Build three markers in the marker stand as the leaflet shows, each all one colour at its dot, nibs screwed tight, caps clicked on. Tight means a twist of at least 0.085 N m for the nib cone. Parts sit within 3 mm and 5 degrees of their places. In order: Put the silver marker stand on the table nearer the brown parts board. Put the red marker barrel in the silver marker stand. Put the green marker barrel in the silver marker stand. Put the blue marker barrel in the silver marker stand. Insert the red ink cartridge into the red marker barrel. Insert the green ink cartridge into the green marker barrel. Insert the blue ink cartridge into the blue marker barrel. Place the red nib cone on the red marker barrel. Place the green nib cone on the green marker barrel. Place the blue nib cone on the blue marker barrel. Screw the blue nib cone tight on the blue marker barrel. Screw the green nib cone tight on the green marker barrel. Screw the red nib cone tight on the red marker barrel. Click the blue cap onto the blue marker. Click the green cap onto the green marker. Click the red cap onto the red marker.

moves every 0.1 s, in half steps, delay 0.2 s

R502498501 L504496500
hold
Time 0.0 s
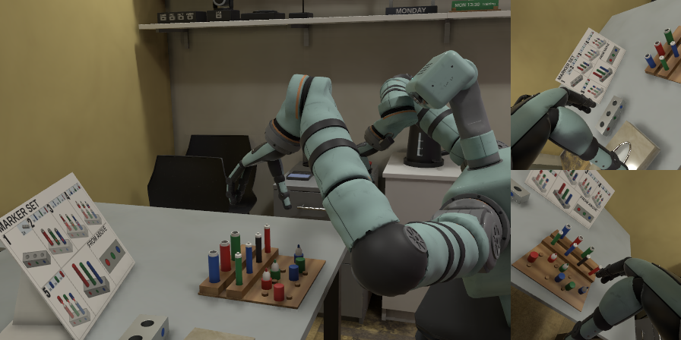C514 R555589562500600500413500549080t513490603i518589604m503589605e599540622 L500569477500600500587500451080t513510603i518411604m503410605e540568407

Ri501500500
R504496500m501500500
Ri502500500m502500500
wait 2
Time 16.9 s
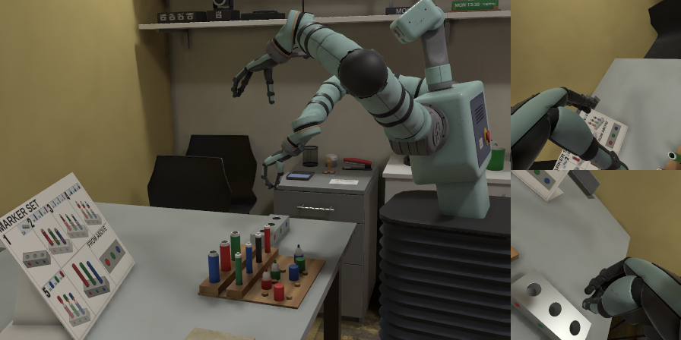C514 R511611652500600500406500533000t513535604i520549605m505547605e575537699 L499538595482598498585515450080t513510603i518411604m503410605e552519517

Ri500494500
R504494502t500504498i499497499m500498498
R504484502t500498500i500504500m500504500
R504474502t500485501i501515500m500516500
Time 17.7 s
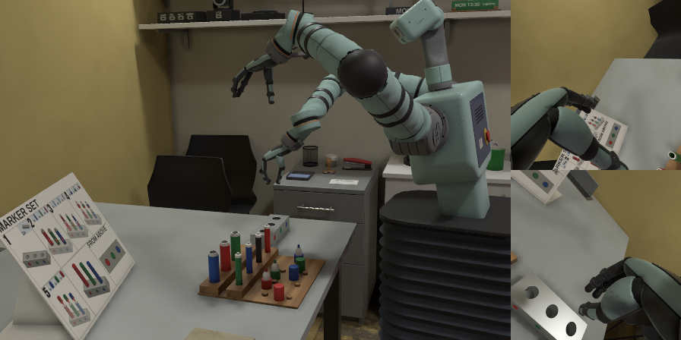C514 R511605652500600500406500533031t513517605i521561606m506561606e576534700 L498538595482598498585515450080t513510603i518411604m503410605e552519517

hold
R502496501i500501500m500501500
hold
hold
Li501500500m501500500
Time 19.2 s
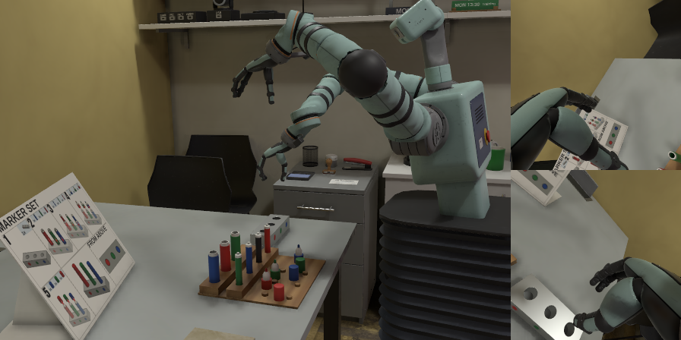C514 R511605652500600500406500533044t513511604i520568605m506567605e576533700 L498538595482598498585515450080t513510603i520411604m506411605e552520517

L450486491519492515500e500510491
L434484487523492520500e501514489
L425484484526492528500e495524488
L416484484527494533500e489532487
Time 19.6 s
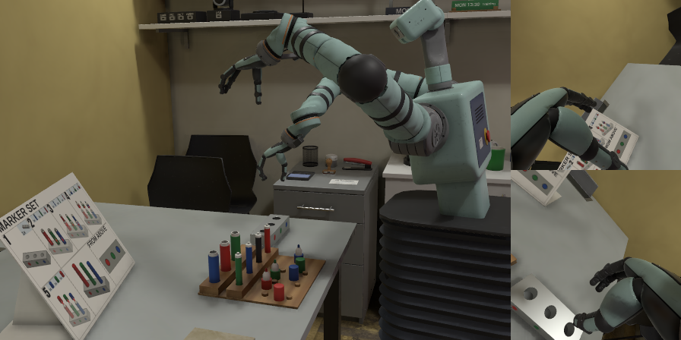C514 R511605652500600500406500533044t513511604i520568605m506567605e576533700 L486536593471595510585530458080t513510603i520411604m506411605e552522515

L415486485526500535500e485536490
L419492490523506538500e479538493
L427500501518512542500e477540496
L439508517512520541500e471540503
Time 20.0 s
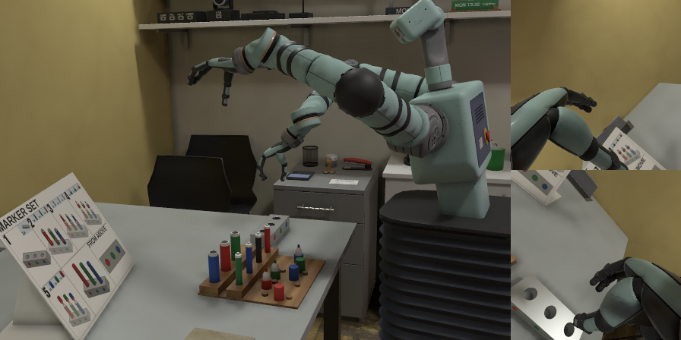C514 R511605652500600500406500533044t513511604i520568605m506567605e576533700 L466533590449582528574558466080t513511603i520411604m506411605e549530513

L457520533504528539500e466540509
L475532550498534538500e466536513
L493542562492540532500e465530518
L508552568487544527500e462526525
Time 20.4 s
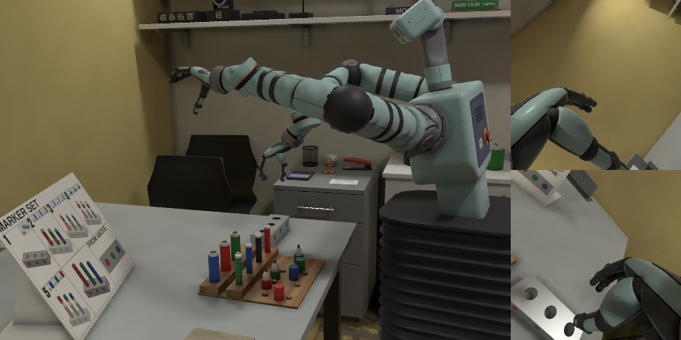C514 R511605652500600500406500533044t513511604i520568605m506567605e577533700 L455538598435563543547577457080t513511603i520411604m506411605e543537514

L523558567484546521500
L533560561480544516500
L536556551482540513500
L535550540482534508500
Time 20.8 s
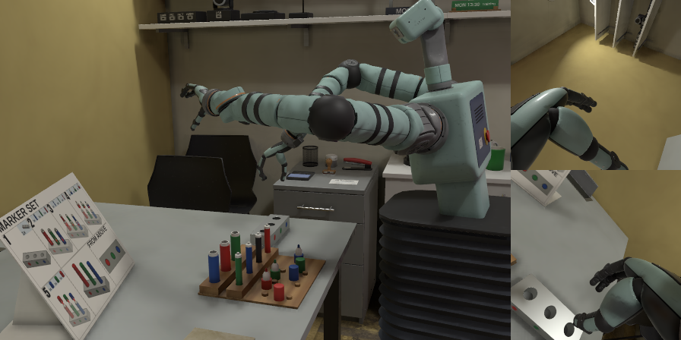C514 R511605652500600500406500533044t513511604i520568605m506567605e577533700 L458551612442559556516576437080t513511603i520411604m506411605e536541519

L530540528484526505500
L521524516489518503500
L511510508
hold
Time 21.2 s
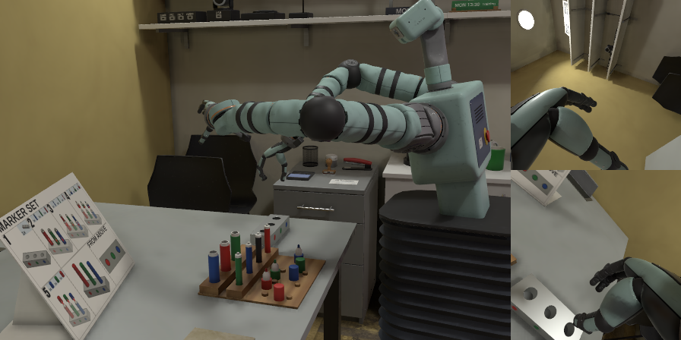C514 R511605652500600500406500533044t513511604i520568605m506567605e577533700 L464560619451563560498568427080t513511603i520411604m506411605e533541522

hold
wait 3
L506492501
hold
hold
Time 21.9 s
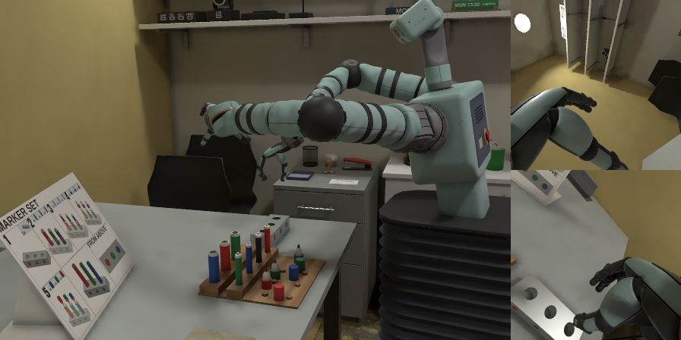C514 R511605652500600500406500533044t513511604i520568605m506567605e577533700 L464561619451563560498568427080t513511603i520411604m506411605e533541522

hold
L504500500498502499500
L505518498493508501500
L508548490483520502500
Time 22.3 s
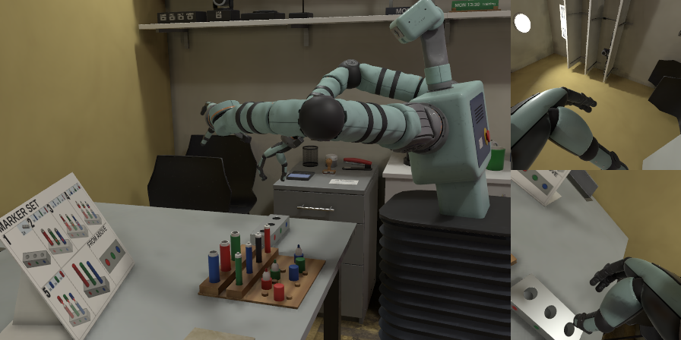C514 R511605652500600500406500533044t513511604i520568605m506567605e577533700 L465560619451563560498568427080t513511603i520411604m506411605e533541522

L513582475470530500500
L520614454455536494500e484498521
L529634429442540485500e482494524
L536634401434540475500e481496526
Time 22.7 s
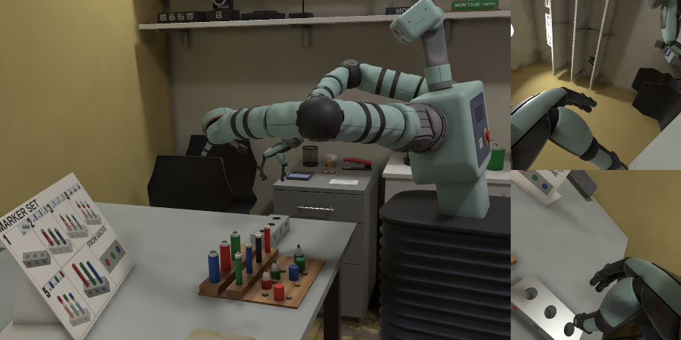C514 R511605652500600500406500533044t513511604i520568605m506567605e577533700 L467576615462573556484554418080t513511603i520411604m506411605e531541524

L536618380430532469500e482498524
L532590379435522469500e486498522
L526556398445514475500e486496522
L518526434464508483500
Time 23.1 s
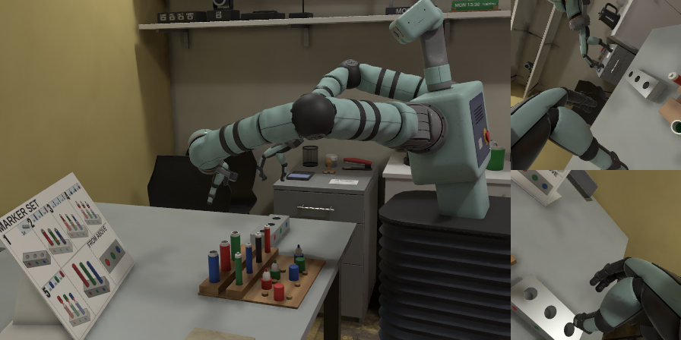C514 R511605652500600500406500533044t513511604i520568605m506567605e577533700 L474605591489597521466517407080t513511603i520411604m506411605e528540528

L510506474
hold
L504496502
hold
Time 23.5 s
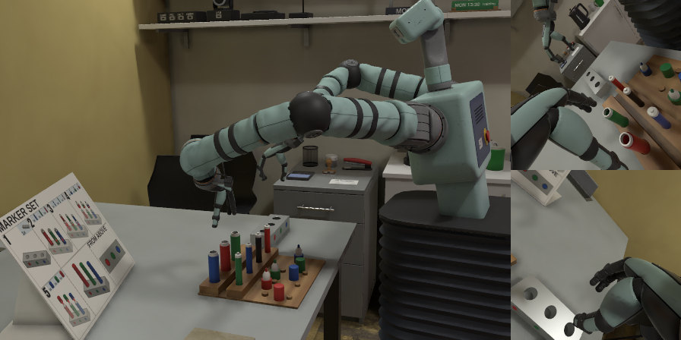C514 R511605652500600500406500533044t513511604i520568605m506567605e577533700 L477611578500600501463501407080t513511603i520411604m506411605e528540529

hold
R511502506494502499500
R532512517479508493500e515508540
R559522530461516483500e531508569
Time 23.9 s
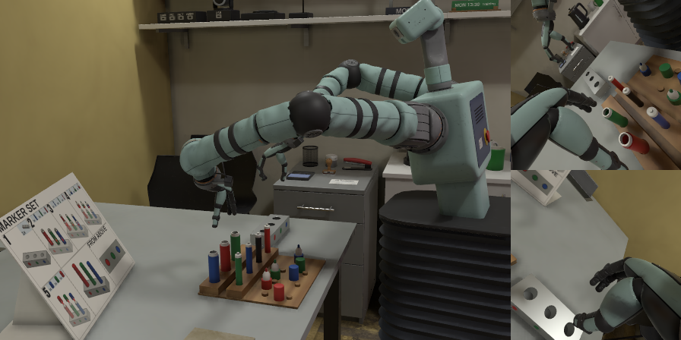C514 R512605652500600498406501534044t513511604i520568605m506567605e577534701 L477611578500600501463501407080t513511603i520411604m506411605e528540530

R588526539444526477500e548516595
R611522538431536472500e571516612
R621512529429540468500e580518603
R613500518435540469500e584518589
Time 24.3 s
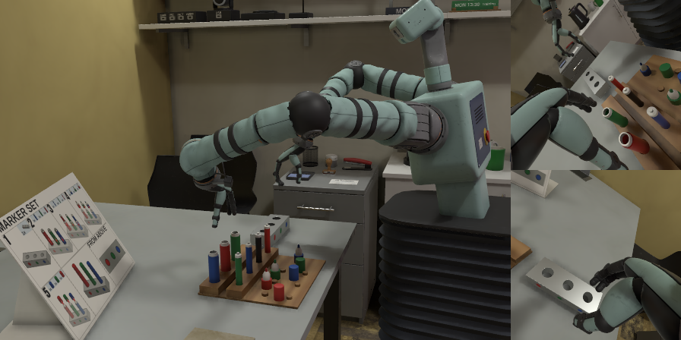C514 R530611658511590458416531545044t513511604i520568605m506567605e588536721 L477611579500600501463501407080t513511603i520411604m506411605e528540530

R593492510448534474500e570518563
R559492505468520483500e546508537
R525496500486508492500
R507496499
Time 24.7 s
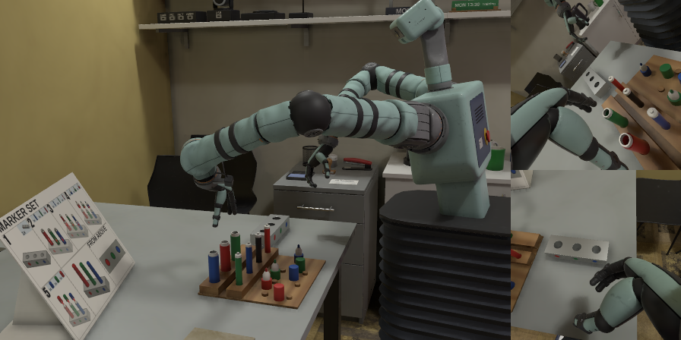C514 R549609660510566425435561545044t513511604i520568605m506567605e603538735 L478611579500600501463501407080t513511603i520411604m506411605e528540530

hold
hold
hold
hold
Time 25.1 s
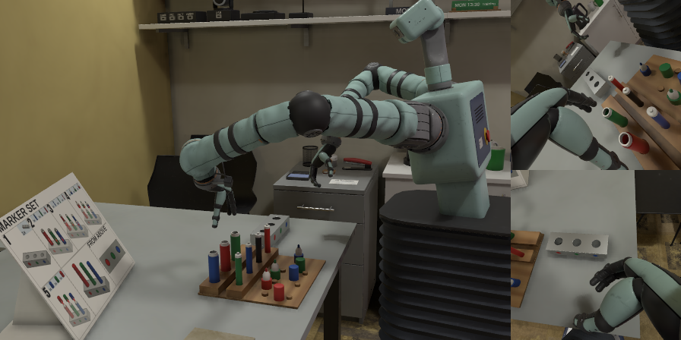C514 R549609660510564424437563545044t513511604i520568605m506567605e604538736 L477611578500600501463501407080t513511603i520411604m506411605e527540530

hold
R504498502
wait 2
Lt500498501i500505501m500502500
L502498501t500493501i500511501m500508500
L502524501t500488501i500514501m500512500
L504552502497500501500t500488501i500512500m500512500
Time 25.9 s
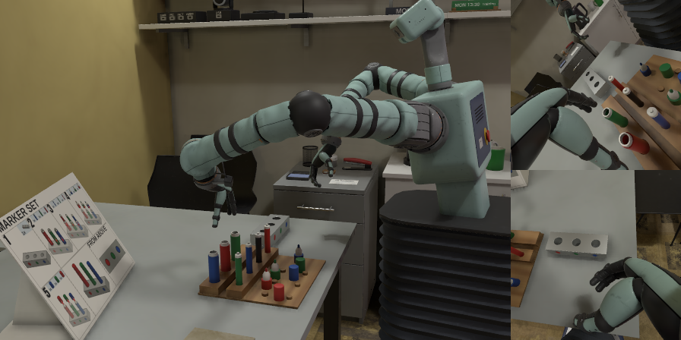C514 R550609660510564424436563545044t513511604i520568605m506567605e604538736 L477611578500600501463501407080t513509604i520416605m506413605e527540530

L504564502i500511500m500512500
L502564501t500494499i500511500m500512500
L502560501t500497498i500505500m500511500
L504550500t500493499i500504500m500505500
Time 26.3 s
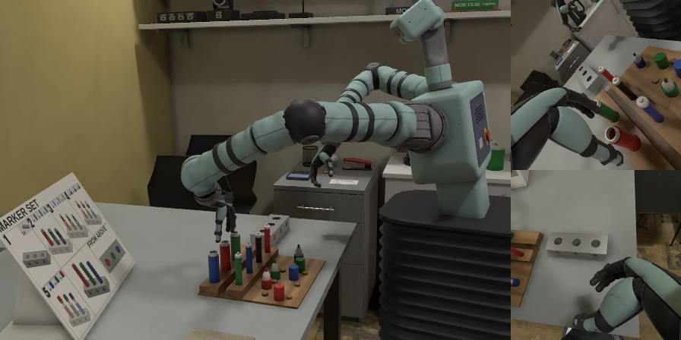C514 R550609660510564424437563545044t513511604i520568605m506567605e604538736 L477625579500600499463500407054t513496605i520431606m505428605e524546533

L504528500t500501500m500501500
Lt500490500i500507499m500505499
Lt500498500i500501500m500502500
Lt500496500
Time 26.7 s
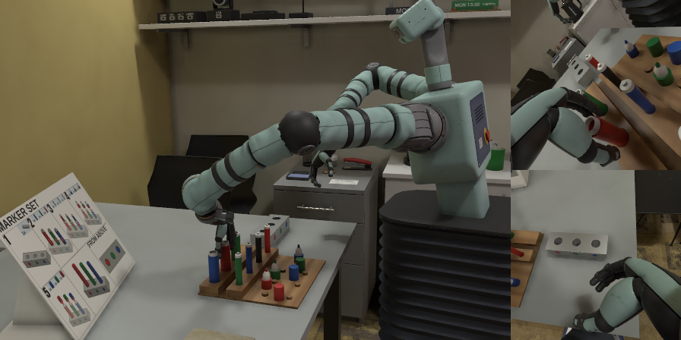C514 R550609660510564424437563545044t513511604i520568605m506567605e604538736 L477632579500600500463500407045t513493605i520436605m505434605e523550534

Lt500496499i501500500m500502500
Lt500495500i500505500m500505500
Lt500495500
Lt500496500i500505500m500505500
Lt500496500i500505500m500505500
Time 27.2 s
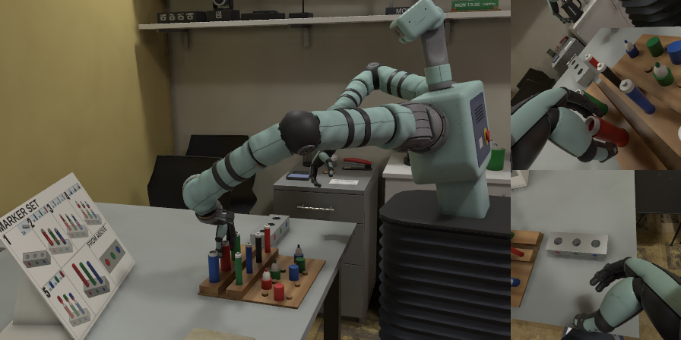C514 R550609660510564424437563545044t513511604i520568605m506567605e604538736 L477632579500600499463499407034t513485604i520439605m505439605e523550534

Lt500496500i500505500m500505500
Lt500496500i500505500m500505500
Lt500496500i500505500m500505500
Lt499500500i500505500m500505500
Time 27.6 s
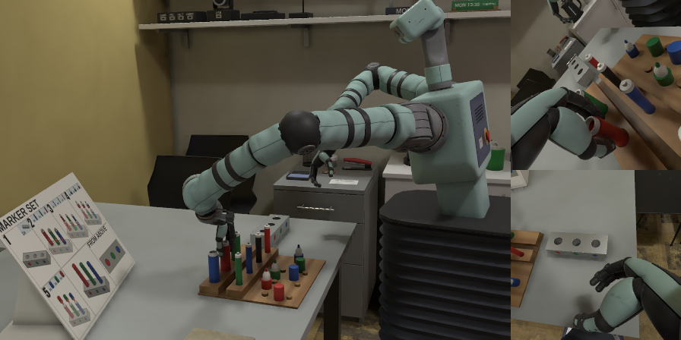C514 R550609660510564424436563545044t513511604i520568605m506567605e604538736 L477632579500600499463499407024t513481604i520445605m505445605e523550534

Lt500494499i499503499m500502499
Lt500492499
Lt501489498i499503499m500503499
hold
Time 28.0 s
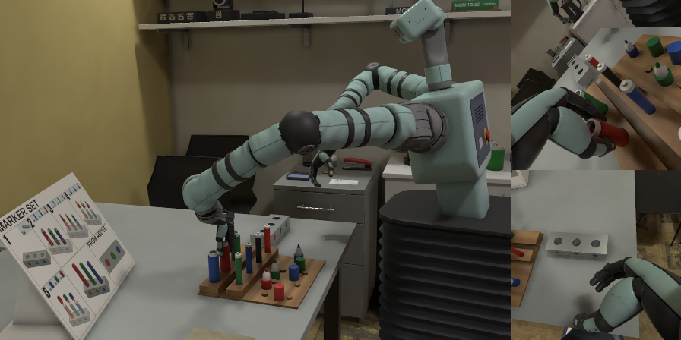C514 R550609660510564424436563545044t513511604i520568605m506567605e604538736 L477632579500600500463500407021t513481605i520448606m506447605e523550534

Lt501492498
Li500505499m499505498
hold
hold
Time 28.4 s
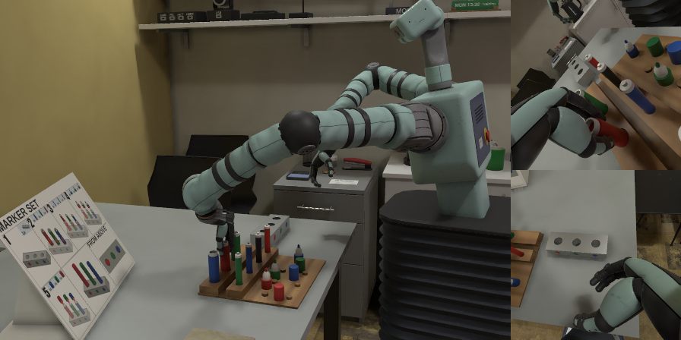C514 R550609660510564424436563545044t513511604i520568605m506567605e604538736 L477632579500600500463500407020t513479604i520447606m506446606e523550534

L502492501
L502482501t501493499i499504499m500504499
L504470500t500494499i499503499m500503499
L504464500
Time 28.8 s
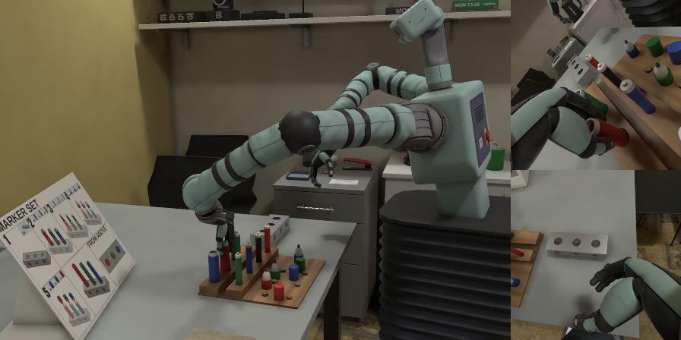C514 R550609660510564424437563545044t513511604i520568605m506567605e604538736 L477632579500600500463500407020t513480604i520448606m505447605e523549534

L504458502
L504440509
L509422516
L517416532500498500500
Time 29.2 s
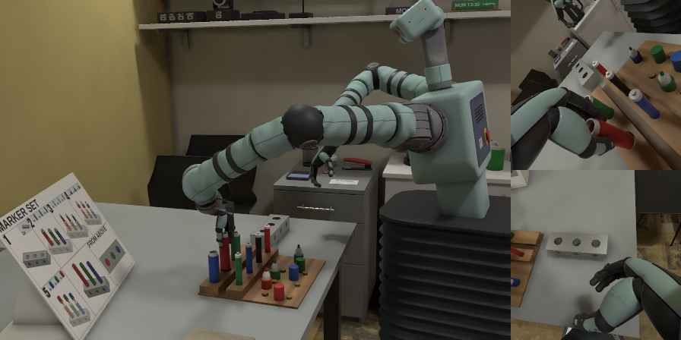C514 R550609660510564424436563545044t513511604i520568605m506567605e604538736 L478623579500600499463499407020t513480605i520448606m505447606e525544532

L523420549t501492499m500504499
L529432564i499504499
R502498501 L533444573501498498500t501491498m500504498e497478514
L537458582e489482524
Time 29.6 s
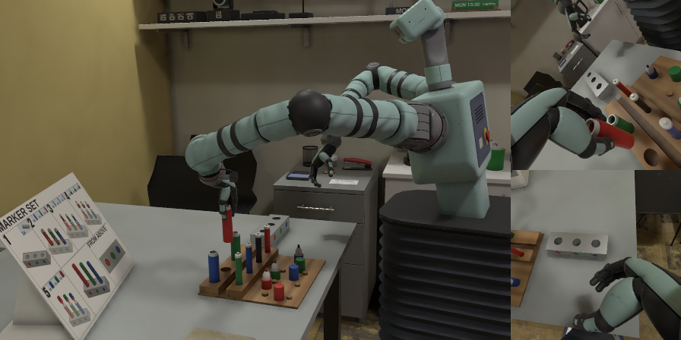C514 R550609660510564424436563545044t513511604i520568605m506567605e604538736 L481606587499600499464499407020t513480605i520448606m505447606e528537530

L539470587e485484531
L540482586500498500500
L542492587
L541504588
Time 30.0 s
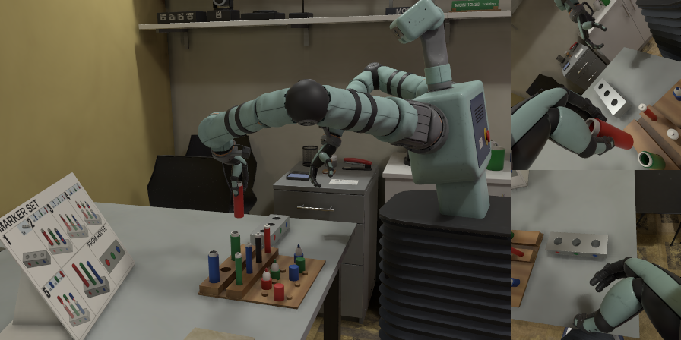C514 R549609660510564424437563545044t513511604i520568605m506567605e604538736 L489599606500600499465499406020t513479605i520447606m505447605e526533535

L541516588503498499500
L539530583
L535544574500498500500
L530560562
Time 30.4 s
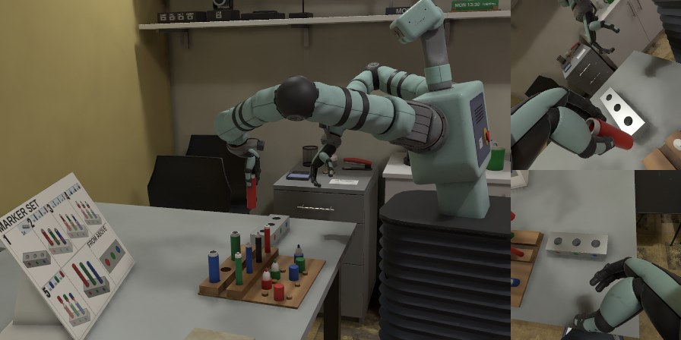C514 R550609660510564424437563545044t513511604i520568605m506567605e604538736 L497601625500600499466499406019t513479604i520447606m505447605e520534546

L522570546
L512562527
L506546510502498501500
L504524500
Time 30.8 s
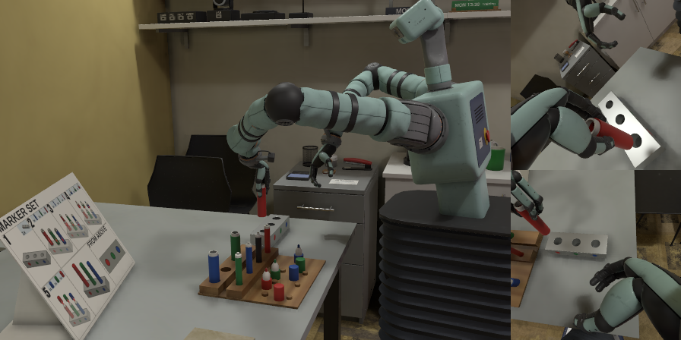C514 R550609660510564424437563545044t513511604i520568605m506567605e604538736 L503615638501600499466499406019t513479604i520447606m505447605e516540556

hold
L503498499
hold
hold
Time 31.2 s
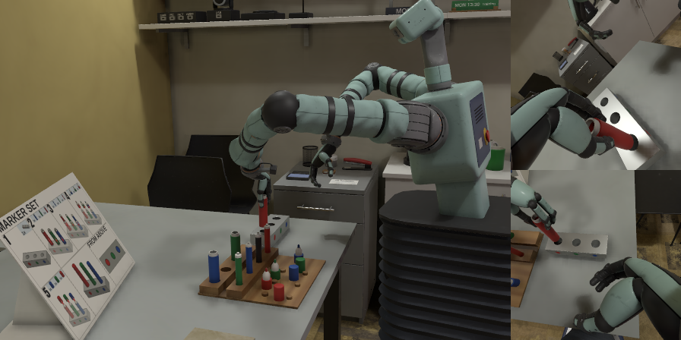C514 R550609660510564424436563545044t513511604i520568605m506567605e604538736 L503620638500600499467499405019t513479604i520447606m505447605e515542557

hold
hold
L501498498t500492499
hold
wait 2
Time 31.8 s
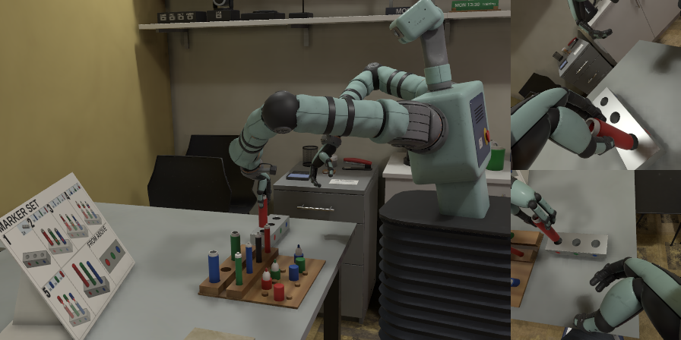C514 R550609660510564424436563545044t513511604i520568605m506567605e604538736 L503620638500600499467499405020t513480605i520448606m505447605e515542557

L504504500497500501500
L508512502496500500500
L505510503
L502504501
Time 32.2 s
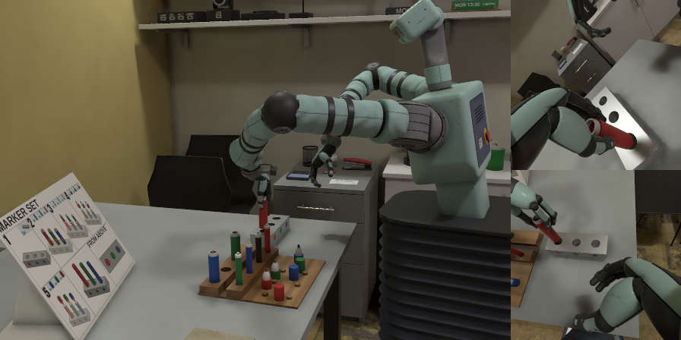C514 R550609660510564424436563545044t513511604i520568605m506567605e604538736 L503622639500600498467498406020t513480605i520448606m505447605e515543558

L503504499
L503510499499500502500
L503520499
L503528499
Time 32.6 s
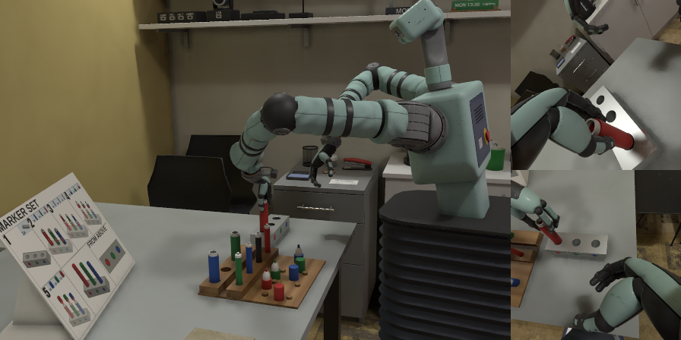C514 R550609660510564424436563545044t513511604i520568605m506567605e604538736 L503624639500600497467497406020t513480605i520448606m505447605e515544559

L503530499
L503526499
L503514499
hold
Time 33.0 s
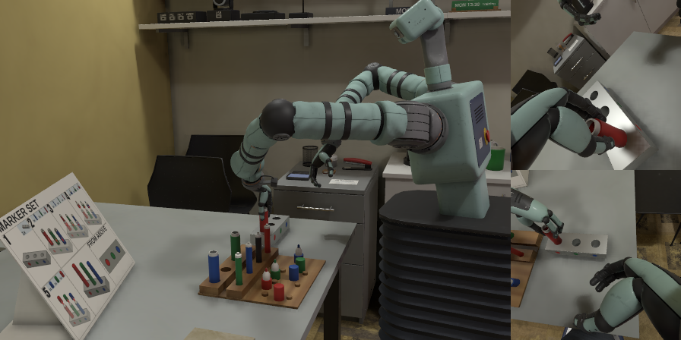C514 R549609660510564424437563545044t513511604i520568605m506567605e604538736 L503631639500600497467497406020t513480605i520448606m505447605e514548560

hold
Lt499494498i500503499m500503499
L502496501t500498500i500501500m500501500
Lt500501500i500499500m500499500
L503492499i500498500m500499500
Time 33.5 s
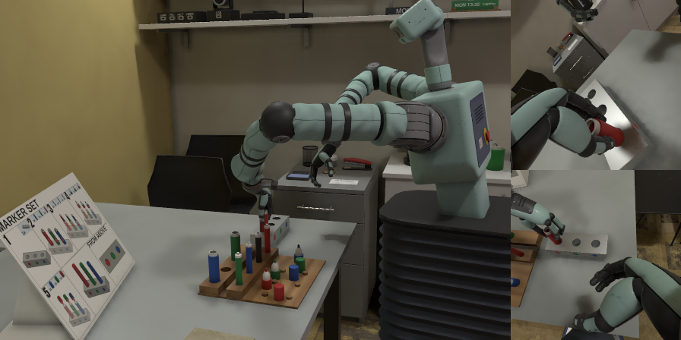C514 R550609660510564424436563545044t513511604i520568605m506567605e604538736 L503632639500600497467497406020t512480605i520448606m505447605e514548560

L503478499t500502500i500498500m500498500
L503464499t500502500i500497500m500497500
L503456499t500505500i500493500m500494500
L501454494t500506500i500490500m500491500
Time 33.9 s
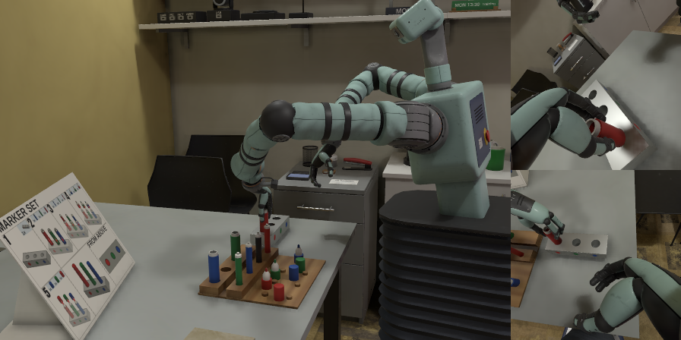C514 R549609660510564424437563545044t513511604i520568605m506567605e604538736 L503630639500600497467497406023t513481605i520446606m505445605e514547560

L488458468t500504500
L474466440501502498500
L467476423t500500499
L463484414502502501500
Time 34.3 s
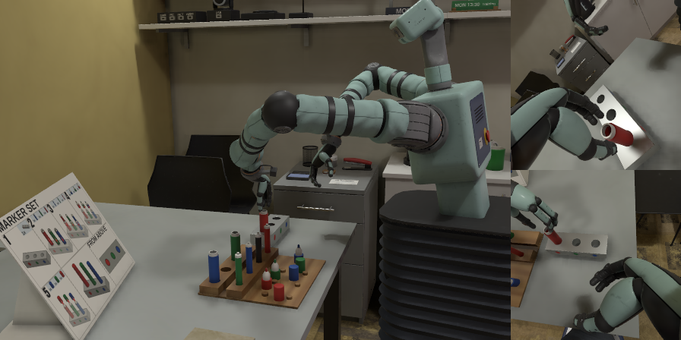C514 R550609660510564424436563545044t513511604i520568605m506567605e604538736 L501620634500600497467497406038t512487605i520436606m505436606e517541552

L462492411500502500500
L461494413500504500500
L463496414
L464498416500502500500
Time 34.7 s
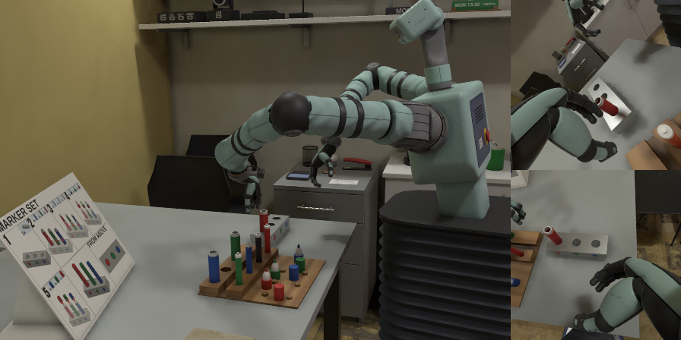C514 R550609660510564424436563545044t513511604i520568605m506567605e604538736 L492618615500600498465499406038t512486604i520435606m505435606e521542540

L469500428500502500500e510502482
L476504444500502500500e503502495
L488502468
hold
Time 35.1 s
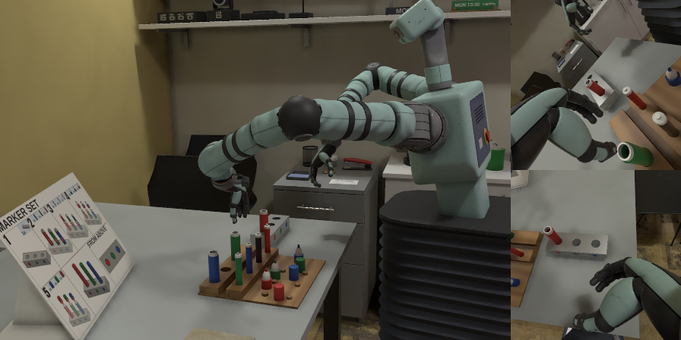C514 R549609660510564424436563545044t513511604i520568605m506567605e604538736 L484618597500600500464500407038t512487604i520435606m505435606e524543534

hold
hold
hold
hold
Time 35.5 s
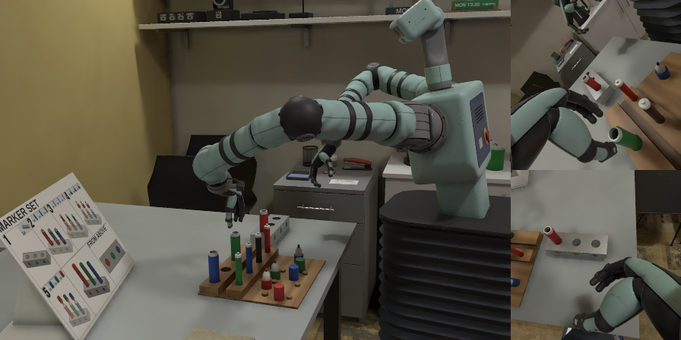C514 R549609660510564424437563545044t513511604i520568605m506567605e604538736 L483619595500600499463500407038t512487604i520435606m505435606e524543534

L504496502
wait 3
L504524502
L503552504
L502558501
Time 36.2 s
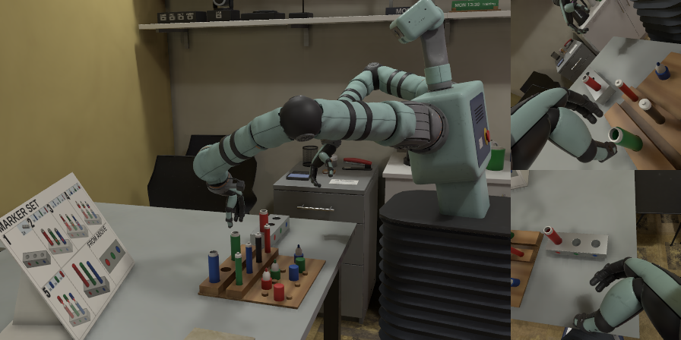C514 R550609660510564424436563545044t513511604i520568605m506567605e604538736 L483619595500600499463499407038t512487604i520435606m505435606e523544535

L503552499
L504528500
L504504502
hold
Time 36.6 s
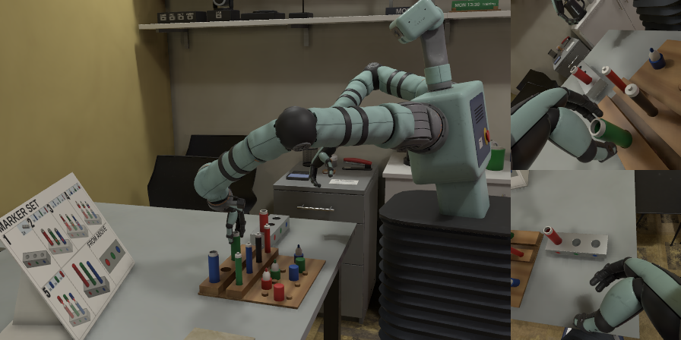C514 R549609660510564424437563545044t513511604i520568605m506567605e604538736 L483632595501600499463500407038t512487604i520435606m505435606e521550537

hold
Lt500497501i500504500m500503500
Lt500495501i500506500m500505500
Li500506500m500505500
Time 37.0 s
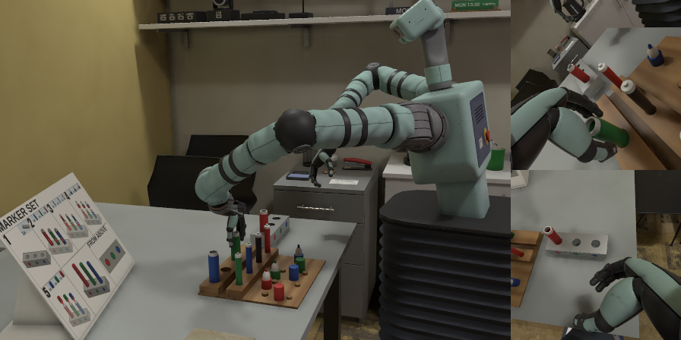C514 R550609660510564424436563545044t513511604i520568605m506567605e604538736 L483632595500600499463499407038t512487604i520435606m505435606e521550537

Lt500494500i500507500m500505500
Lt500494500i500507500m500506500
Lt500494500i500507500m500506500
Lt500494500i500507500m500506500
